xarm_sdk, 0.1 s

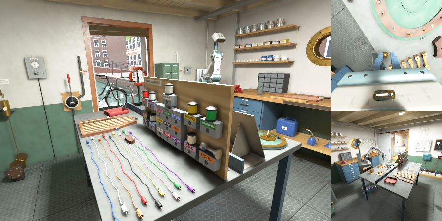R 605 -54 1011, -1 0 -100, 12 -99 0, 21. Base. Camera 2106 -562 1348, -97 4 -25, 4 100 -2
arm.set_servo_cartesian([604.5, -54.2, 1011.4, -179.8, 0.8, 6.8])
arm.set_gripper_position(165)
base.move(0.0, 0.0, 0.0)

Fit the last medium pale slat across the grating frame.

arm.set_servo_cartesian([604.4, -53.9, 1011.4, -179.8, 0.7, 6.8])
base.move(45.1, -1.8, -4.8)
